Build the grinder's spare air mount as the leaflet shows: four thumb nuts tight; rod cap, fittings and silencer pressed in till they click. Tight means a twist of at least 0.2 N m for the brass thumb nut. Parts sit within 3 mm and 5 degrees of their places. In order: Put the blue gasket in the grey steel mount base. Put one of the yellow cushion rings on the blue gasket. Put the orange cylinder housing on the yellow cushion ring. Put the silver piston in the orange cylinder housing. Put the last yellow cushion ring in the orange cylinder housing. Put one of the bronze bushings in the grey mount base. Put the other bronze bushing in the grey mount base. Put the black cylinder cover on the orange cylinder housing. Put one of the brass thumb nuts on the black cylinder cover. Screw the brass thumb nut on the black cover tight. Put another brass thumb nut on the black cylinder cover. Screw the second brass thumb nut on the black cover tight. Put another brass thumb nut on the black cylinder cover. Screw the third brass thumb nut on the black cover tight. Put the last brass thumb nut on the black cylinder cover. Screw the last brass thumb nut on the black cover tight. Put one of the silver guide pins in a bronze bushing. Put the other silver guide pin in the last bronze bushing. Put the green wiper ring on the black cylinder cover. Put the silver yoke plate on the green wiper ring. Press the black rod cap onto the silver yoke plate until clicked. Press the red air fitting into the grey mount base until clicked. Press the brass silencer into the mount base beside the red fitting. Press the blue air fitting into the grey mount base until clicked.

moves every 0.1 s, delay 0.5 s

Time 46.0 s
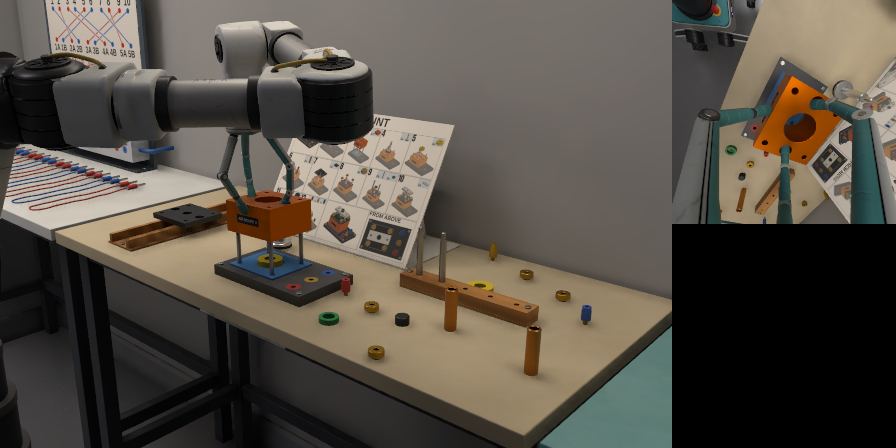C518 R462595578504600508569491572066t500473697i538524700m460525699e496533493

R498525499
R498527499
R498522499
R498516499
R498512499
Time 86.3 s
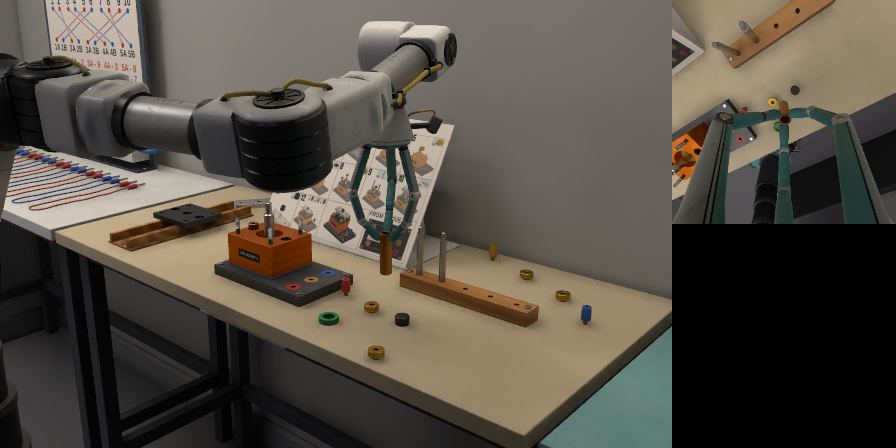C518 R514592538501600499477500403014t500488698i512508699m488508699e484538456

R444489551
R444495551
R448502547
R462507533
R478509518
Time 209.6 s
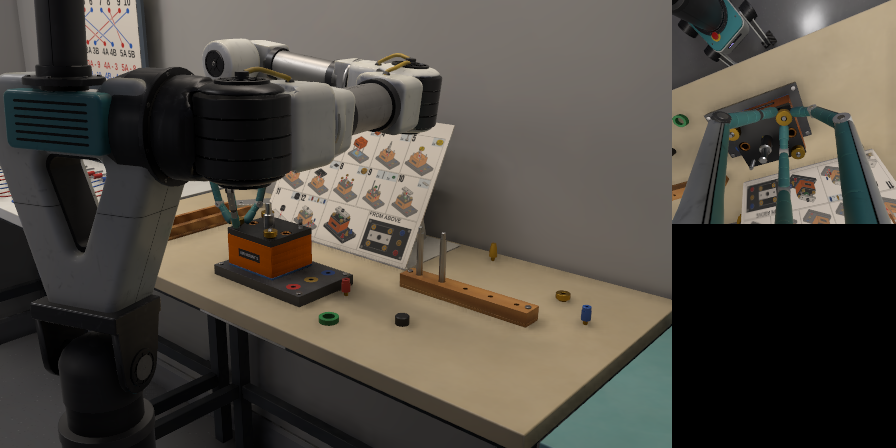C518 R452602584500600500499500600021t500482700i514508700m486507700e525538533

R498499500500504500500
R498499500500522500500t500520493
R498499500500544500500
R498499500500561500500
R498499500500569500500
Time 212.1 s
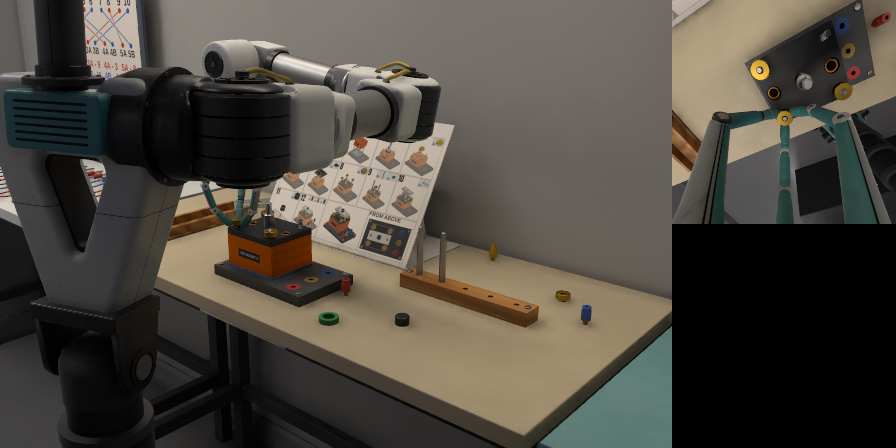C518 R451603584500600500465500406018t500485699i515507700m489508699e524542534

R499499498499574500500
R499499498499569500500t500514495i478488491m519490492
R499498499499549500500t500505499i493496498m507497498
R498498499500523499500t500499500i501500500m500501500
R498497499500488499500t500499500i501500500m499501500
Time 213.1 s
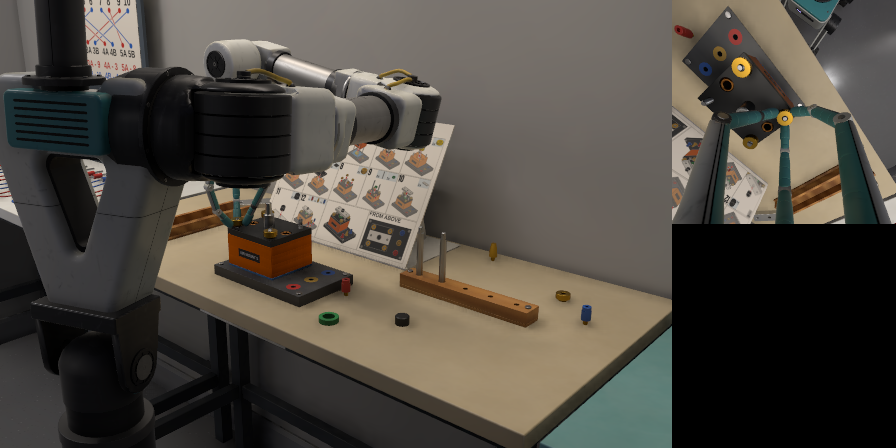C518 R452603584500600500406500535022t500483699i516509700m486509699e524544534

R499498500500428500500t500499500
R499498500500428500500t500499500m498500500
R499499500500428500500t500499500
R498499499500428500500t500499500m499500500
R498499499500427500500
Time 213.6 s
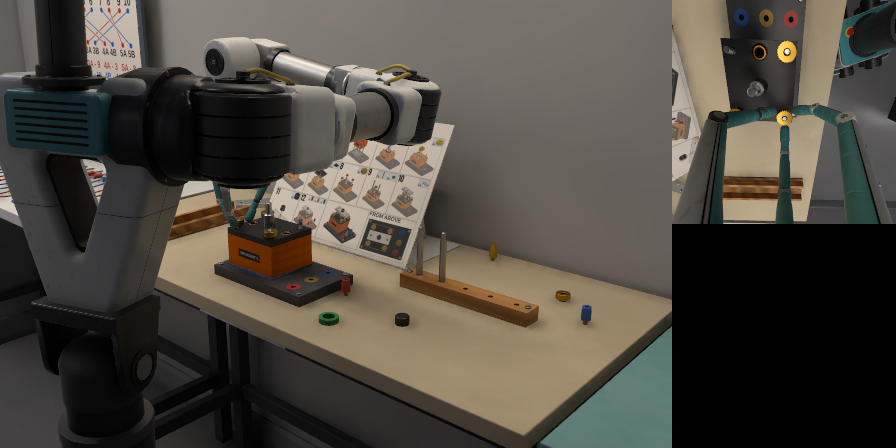C518 R452602584500600500413500450029t500480699i519511700m483511699e524542534

R498499499500427500500
R499499499500427500500
R499499499500428500500
R499499500500428500500
R499499500500428501500i500500499
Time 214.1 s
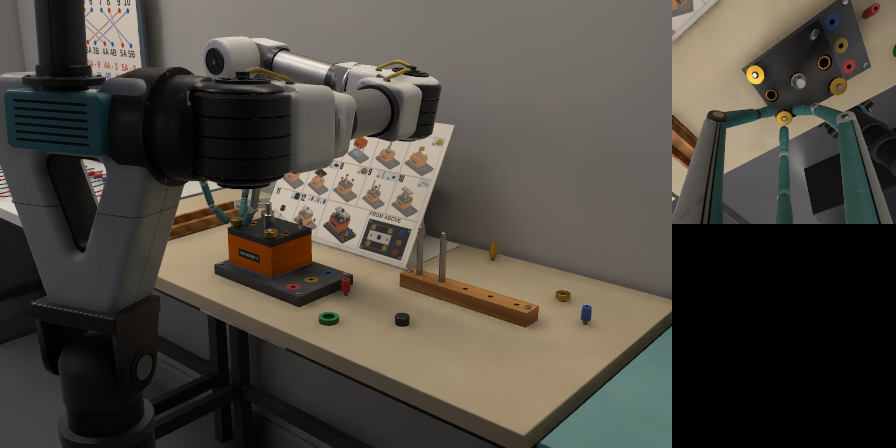C518 R452601584500600500494500400031t500479699i519511700m481511699e524541534

R499499500500427501500
R499499499500427500500
R499499499500427500500
R498499499500428500500
R498500500500428500500
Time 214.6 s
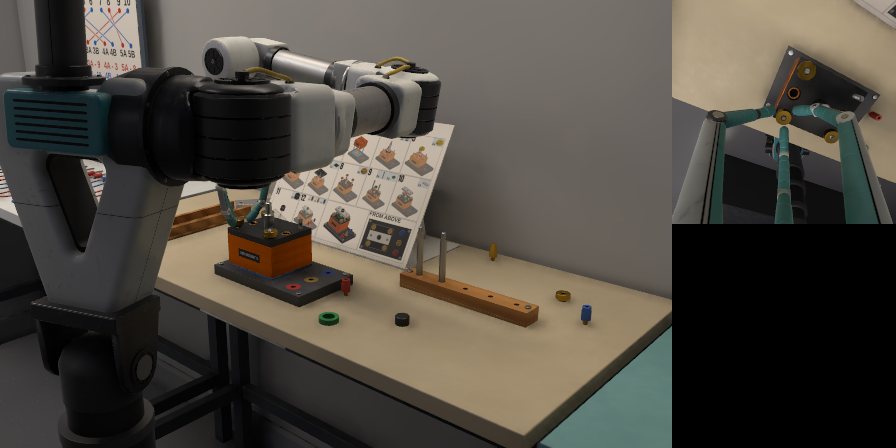C518 R452601584500600500580500440031t500478699i519511700m481511699e524540534

R499501500500428500500
R499501500500427500500
R499501499500427500500
R499502499500427500500
R499502499500431500500t500502500i499499500m502500500
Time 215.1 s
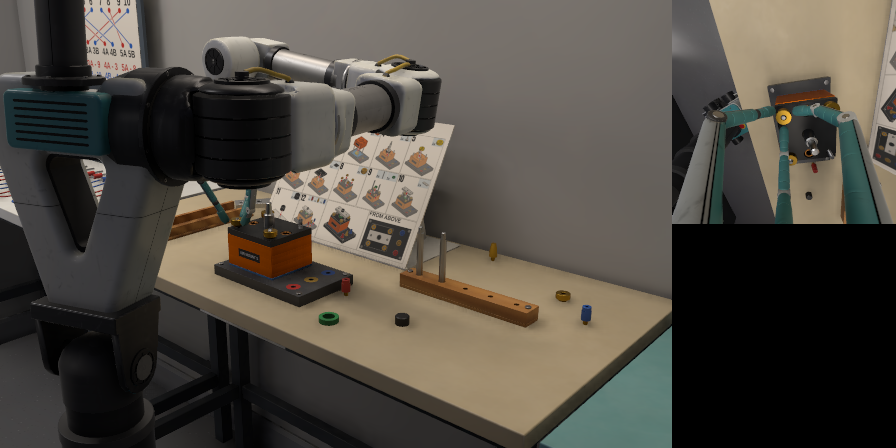C518 R452601584500600500594500533030t500478699i519511699m481511699e524539534

R499501500500448500500t500507500i494496500m506496500
R499500499500467500500t500501500i499499500m502499500
Rt500507498i490494497m510494497
Rt500514495i482489493m518490493
Ri483490493m516491493
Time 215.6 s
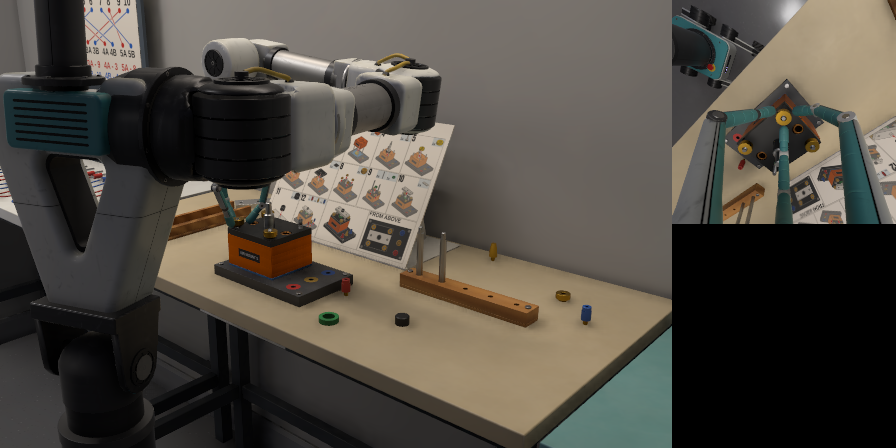C518 R452602584500600500524500597030t500479699i518511699m482511699e524538533

Rt500512496
Ri485489494m515491494
Rt500512496
R499499499500503500500t500513496i484488493m516490493
R499499499500522500500i483488493m517490493
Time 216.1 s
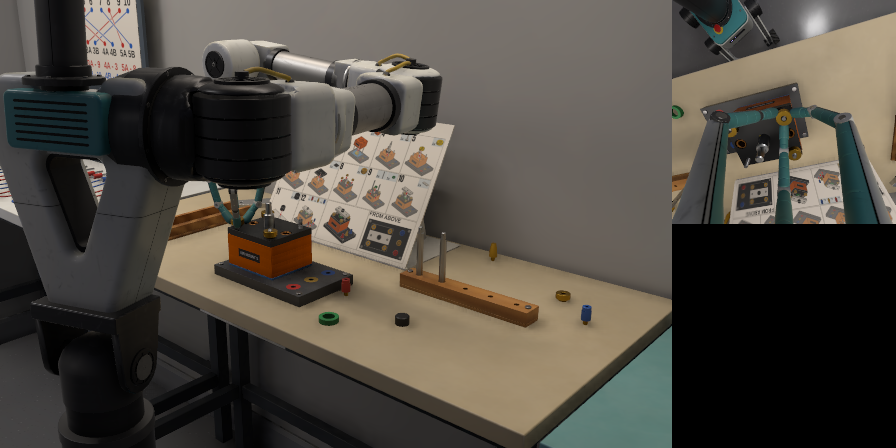C518 R452603584500600500496500600019t500484698i513509698m487507698e525538533

R498499499500544500500
R498499499500561500500t500514495i482488492m517489492
R498499500500569500500i480488492m517488492
R498499500500571500500t500515495m517487492
R498499500500573500500i480488491m518487492
R498499500500573500500t500517494i478487490m519486491
R498499500500574500500i477487490m521485490
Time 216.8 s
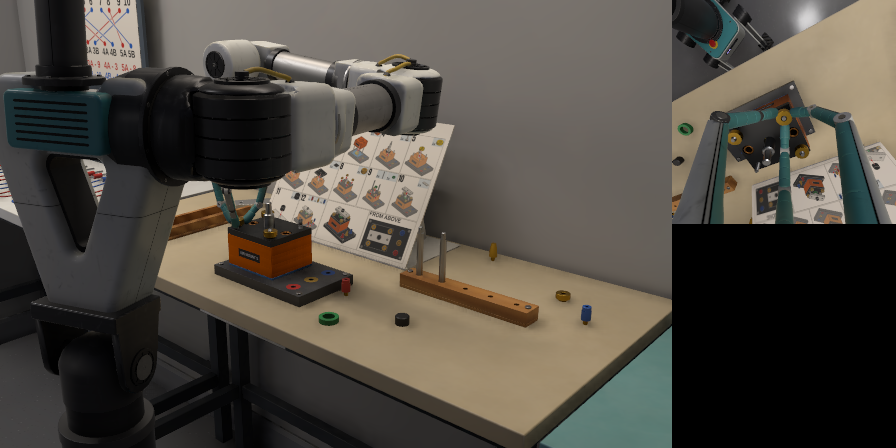C518 R452603584500600500531500595018t500484698i514508698m488508698e525539533

R498499500500573500500
R498499500500574500500i478486490
R498499500500573499500
R499499500500574499500
R499499501500574499500
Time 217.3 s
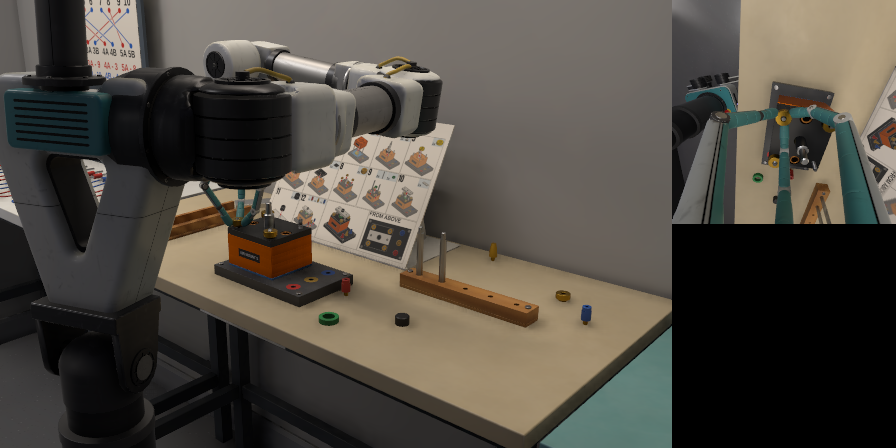C518 R452603584500600500596500527018t500484698i513508698m488508698e524540533

R499499501500574500500
R499499501501574500500
R499499501501573500500
R499499501500573499500
R499499501500574500500
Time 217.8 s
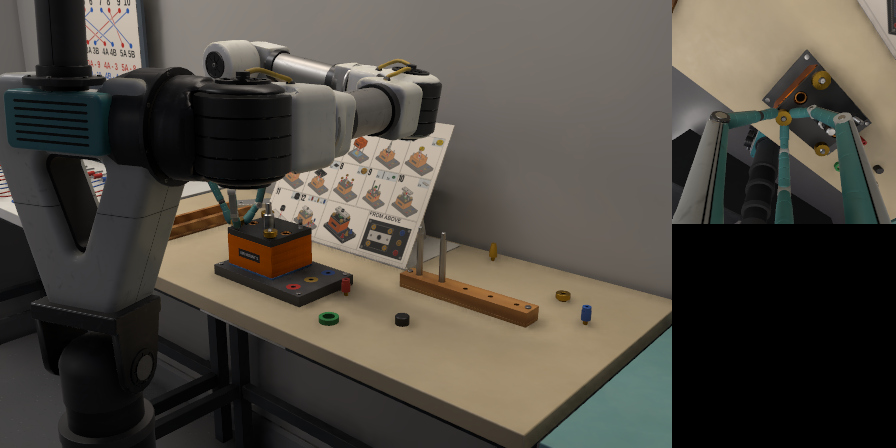C518 R452603584500600500574500433018t500484698i513508698m488508698e524541534

R500499501500574500500m520484490
R500499500500574500500
R500499500500574499500
R500499500500574499500
R500499500500574499500
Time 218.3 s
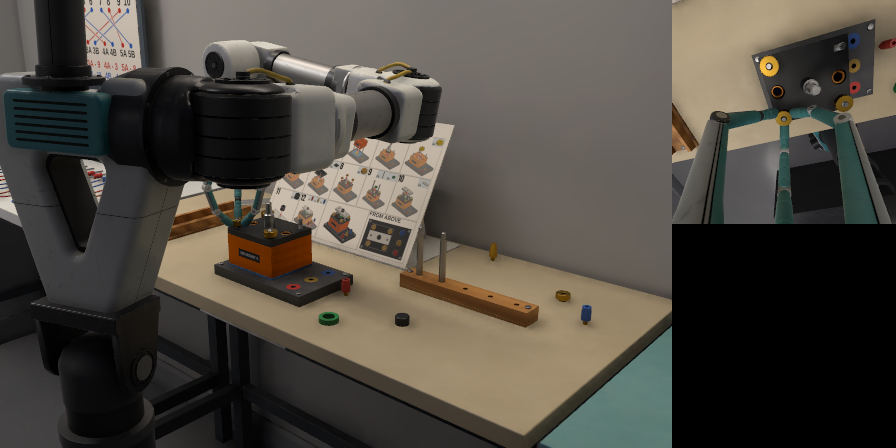C518 R452603584500600500484500401018t500484698i513508698m488508698e524542534

R500499500500573500500
R500499500500573500500
R500499500500569500500t500513496i483489493m515488493
R500498499500550500500t500504499i494496498m505496498
R500498499500523500500t500499500i501500500m499500500
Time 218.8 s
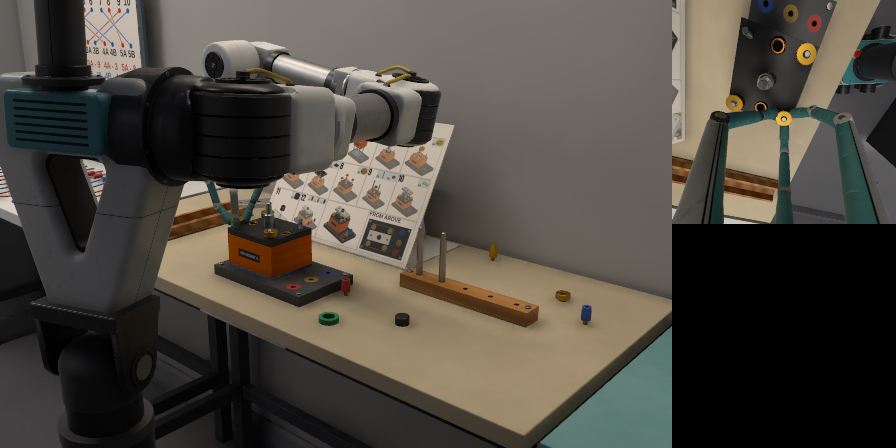C518 R452603584500600500408500460018t500484698i513508698m488508698e524543534

R499497499500488500500t500499500i501501500m499500500
R499497499500459500500t500498500i501501500m498500500
R499496499500441499500
R499496499500432499500
R499497500500429500500
